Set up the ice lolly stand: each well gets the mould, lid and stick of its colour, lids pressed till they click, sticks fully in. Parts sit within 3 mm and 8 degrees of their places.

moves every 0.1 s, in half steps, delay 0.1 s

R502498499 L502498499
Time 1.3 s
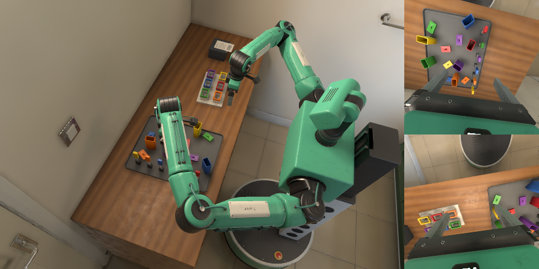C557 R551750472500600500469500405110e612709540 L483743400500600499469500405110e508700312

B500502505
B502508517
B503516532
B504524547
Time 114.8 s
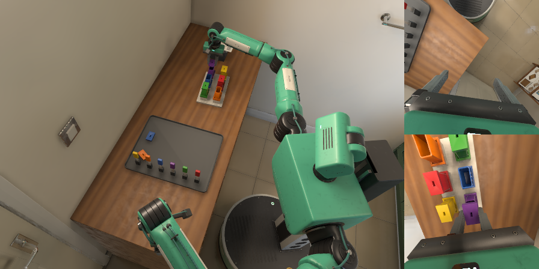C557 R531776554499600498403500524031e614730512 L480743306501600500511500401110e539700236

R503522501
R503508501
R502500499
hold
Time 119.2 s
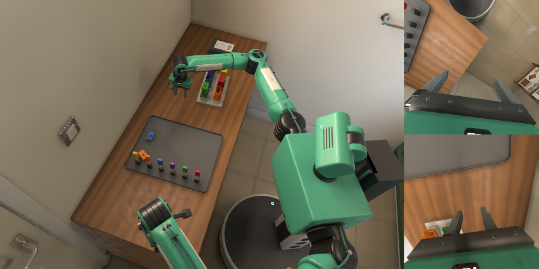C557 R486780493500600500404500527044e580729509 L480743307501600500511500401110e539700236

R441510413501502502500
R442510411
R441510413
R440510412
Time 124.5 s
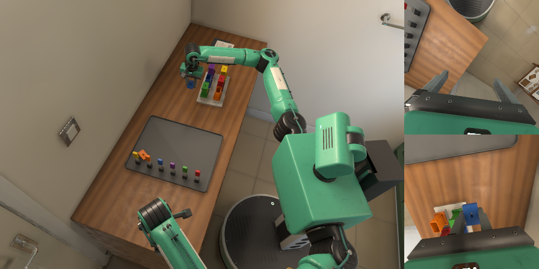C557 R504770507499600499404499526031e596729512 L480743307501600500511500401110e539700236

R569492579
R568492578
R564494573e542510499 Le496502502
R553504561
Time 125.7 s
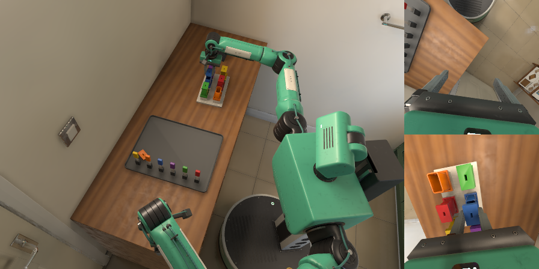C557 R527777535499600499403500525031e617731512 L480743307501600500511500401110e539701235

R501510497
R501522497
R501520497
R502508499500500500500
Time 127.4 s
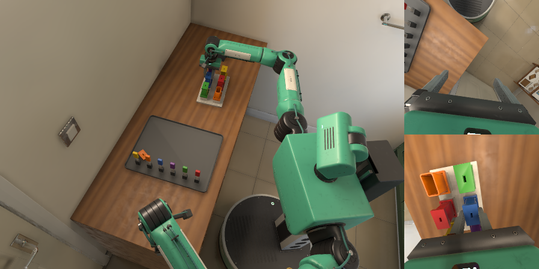C557 R527782534499600498403499525031e617730512 L480743306501600500511500401110e539700236

R502526499
R504524498
hold
hold
R504502498
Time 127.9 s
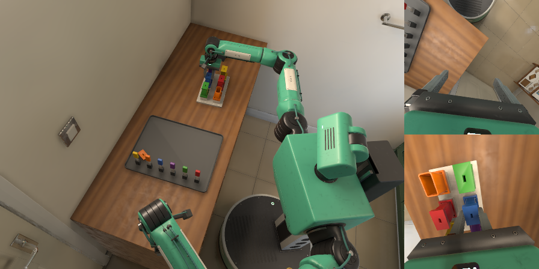C557 R527783534499600499403499525031e617730512 L480743306501600500511500401110e538701236

R502482499501500497500e496506500
R502460499512500496500e494504501
R504448498521500496500e494498501
R504466496519500497500
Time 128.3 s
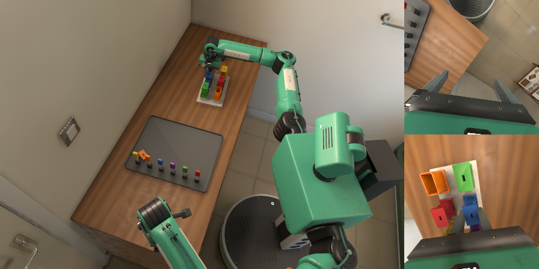C557 R526780535501600502403500525031e616731512 L479743307501600499511499401110e539701236

R504492498510500497500
R503506501504500498500
R500506500
R502502499
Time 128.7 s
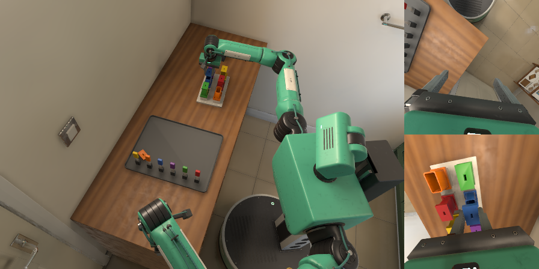C557 R527776535503599511403500525031e616731512 L480743306501600500511500401110e539701236

hold
hold
hold
R504510498
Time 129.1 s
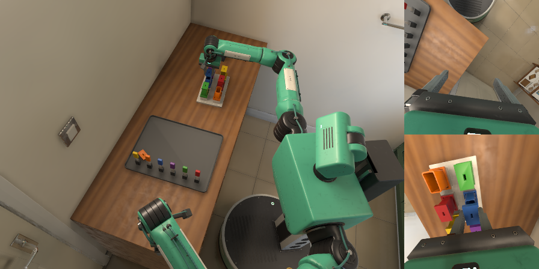C557 R527777535503599511403500525031e616730512 L480743306501600500511500401110e539701236

R504520498
R504518498
R502508499501498502500
hold
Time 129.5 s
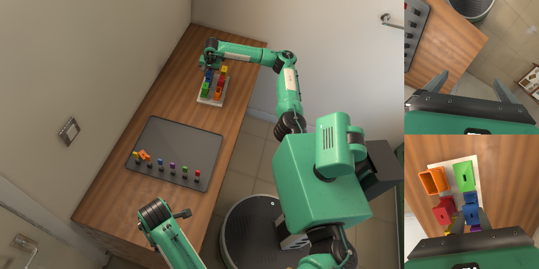C557 R527780535503599511403500525031e617730512 L480743307501600500511500401110e539701236

hold
hold
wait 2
R502502499500502500500
R502506499
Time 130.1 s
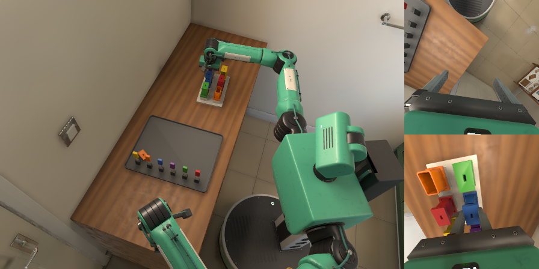C557 R527781535502599511403499524031e617730512 L480743307501600500511500401110e539701236

R502508499
R501508497
R503512496
R504512498
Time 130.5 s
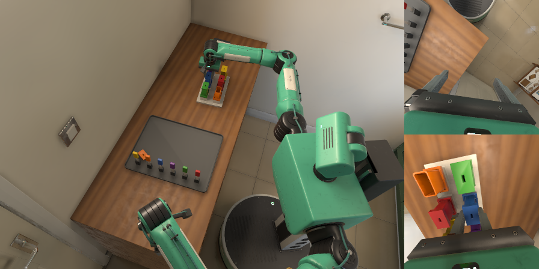C557 R527783535502599511403499525031e617730512 L480743307501600500511500401110e539701236

R504514498
R502518499
R502518499
R502520499
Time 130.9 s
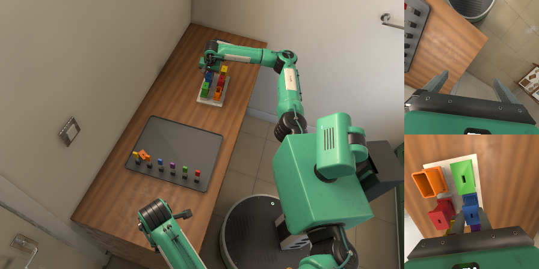C557 R527784535502599511403499525031e617730512 L480743306501600500511500401110e539701236

R502520499499500498500
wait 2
R504510498
R504500498499500498513
R504498498
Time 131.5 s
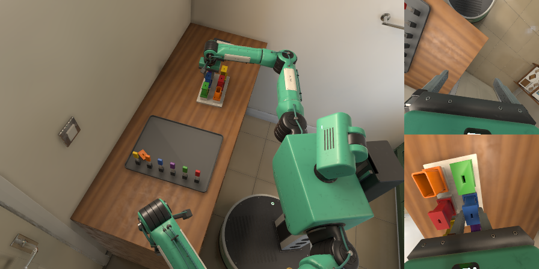C557 R527784535502599511403499525033e616730512 L480743306501600500511500401110e539701236

hold
hold
R503490496
R501472497e493506499
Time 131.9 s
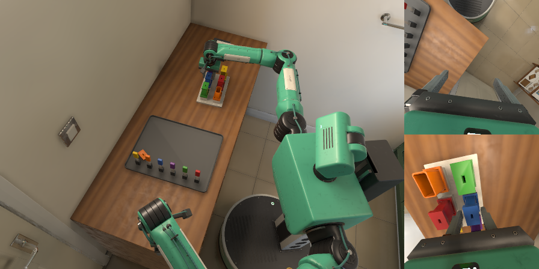C557 R527784535503599511403500525044e617730512 L480743306501600500511500401110e539701236

R497452495e489506501
R486444478498504501500e479504502
R473448455498506501503
R457470432498508501500
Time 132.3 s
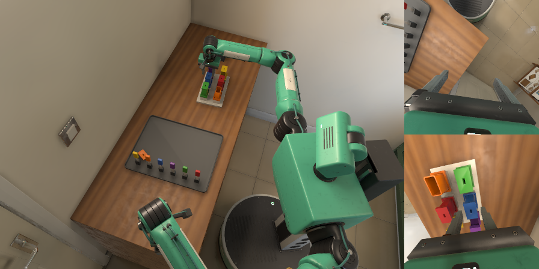C557 R525774532503599510404500527046e615731512 L480743307501600500511500401110e539701236

R446496415498512501500
R441510406498514501500
R441512406498514501504
R441510405498514501500
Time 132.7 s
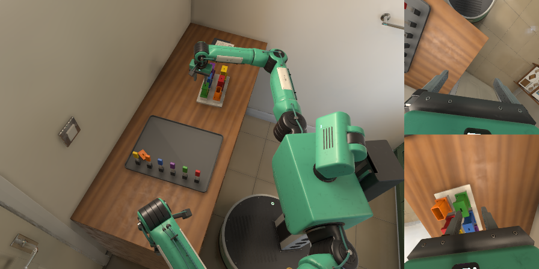C557 R513774514503600509406500535051e605730512 L479743306501600500511500401110e539701236

R441510405498514501500
R439510405496514502500
R440512407496512502503
R440512407496512502500
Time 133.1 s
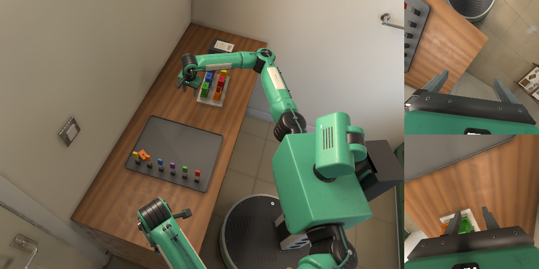C557 R499776495503600507410500545054e590729511 L479743306501600500511500401110e539701236

R441510406498514501500
R441510405498514501500e414494472 Le497500504
R441512405497512504504
R440510407497512504500
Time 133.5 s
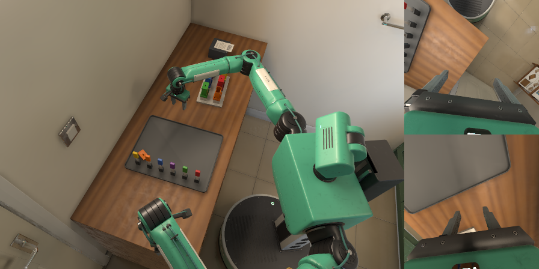C557 R485780475503600505415500553058e572728507 L479743307501600500511500401110e539700236

R441512409498514501500
R440510407499514503500
R439510405497514504504
R441510405497514504500e418500445
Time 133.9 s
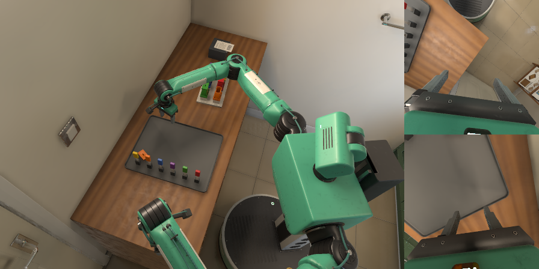C557 R472782455502600503421500561062e554728498 L479743307501600500511500401110e539700236

R441510405499512503500e417500439
R440510407499512503500e421504432
R440512407497514504503e424506429
R441510409497514504500
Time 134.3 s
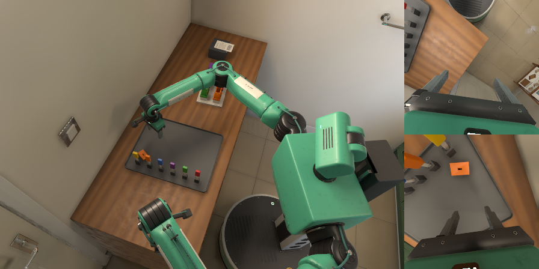C557 R458785436502600502428500569065e538729486 L480743306501600500511500401110e539700235

R445510413499512503500
R458520430499510503500
R469530448499508503500
R483536471
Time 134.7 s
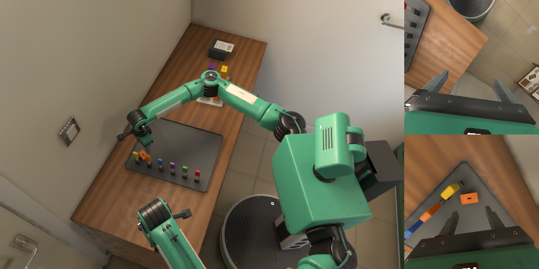C557 R447789419501600500434500575065e525730471 L479743306501600500511500401110e539700236

R495536489
R499524498
R502510499
hold
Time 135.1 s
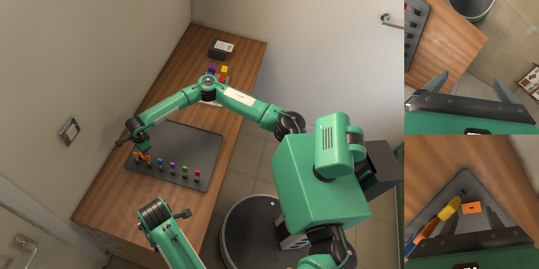C557 R444796417500600500435500576065e522734467 L480743306501600500511500401110e539700235

hold
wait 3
R503498501
hold
hold
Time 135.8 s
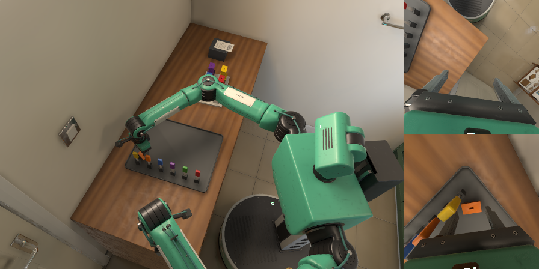C557 R445796417500600500435500576065e522734468 L480743306501600500511500401110e539700235

hold
R503516501
R504532500498500501500
R504538498
R502532499
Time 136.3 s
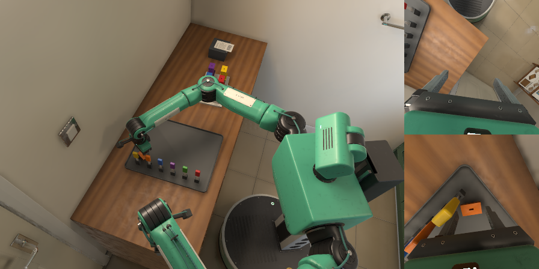C557 R445800417500600500435500576065e522736468 L480743306501600500511500401110e539700235

R502518499
hold
hold
R503498501500500500460
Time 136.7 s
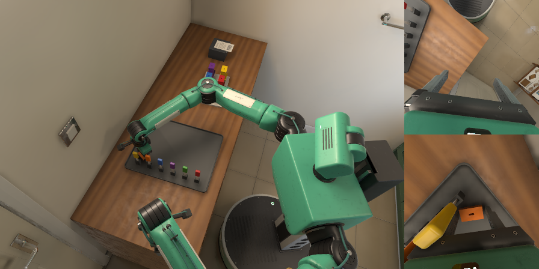C557 R445805417500600499435500576065e522738468 L480743306501600500511500401110e539700236

R503498501500500500460
R502498499500500500460
R502498499500500500490
R502498499500500500490
R502498499500500500490
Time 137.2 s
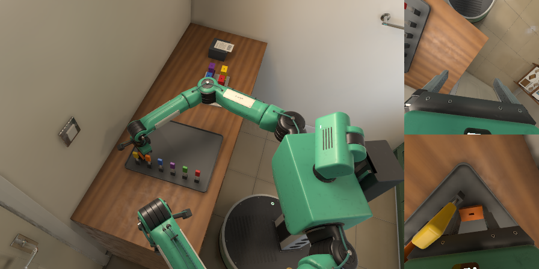C557 R445805417500600499435500576051e522738468 L480743306501600500511500401110e539700236

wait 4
R502474499
R502446499
R502418499
R504402500
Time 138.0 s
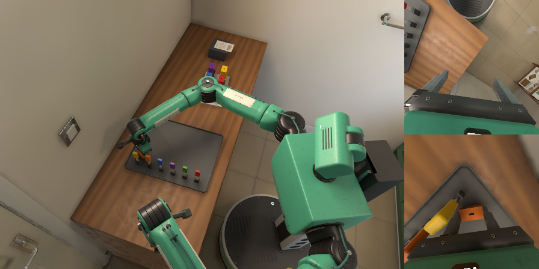C557 R445800417500600499435500576051e523736468 L479743306501600500511500401110e539700235

R508394503
R514400511502502499500
R533426530502508499500
R553452552500516500500e540478552
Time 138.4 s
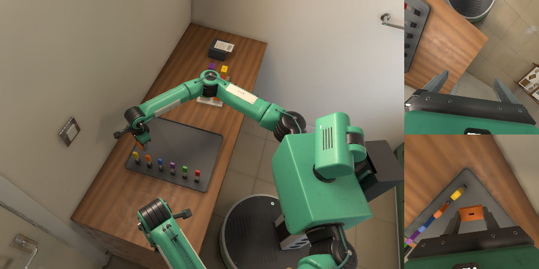C557 R446779418500600499435500576051e524727470 L480743306501600500511500401110e539700235

R568476569500522500500
R576486576500522500500
R581494576499522498500
R581494576499522498500
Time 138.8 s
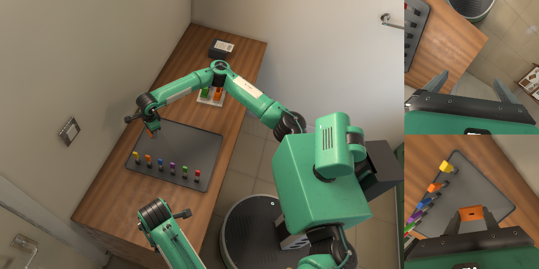C557 R459772431499600500446500584051e536725484 L480743307501600500511500401110e539700236

R579496577501524497500
R580494578501524497500
R579494577499522498500
R579494577500522500500
